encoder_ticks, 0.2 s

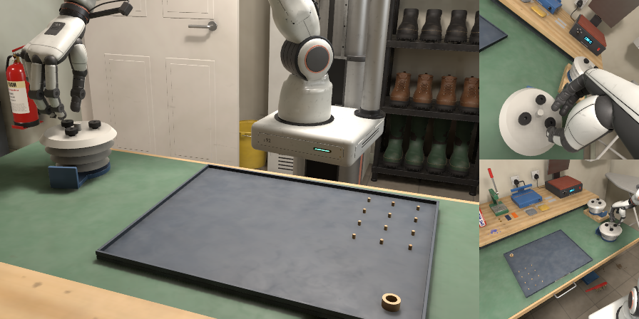R joints 40 21 91 21 53 -79, 618 -334 969, 0 -1 -100, 100 8 -1, 34, tips 21 39 176, 33 94 178, 9 95 178, -14 57 93, -30 56 84. Torso joints 440. Base. Camera 1359 528 1263, -81 -46 -36, -50 87 0
2505,2288,3078,2288,2655,1148,34,21,39,176,33,94,178,9,95,178,-14,57,93,-30,56,84,440,0,0,2048

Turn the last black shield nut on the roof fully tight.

2524,2336,3012,2287,2767,999,34,22,39,176,33,94,178,9,95,178,-14,57,94,-30,56,85,440,0,0,2048
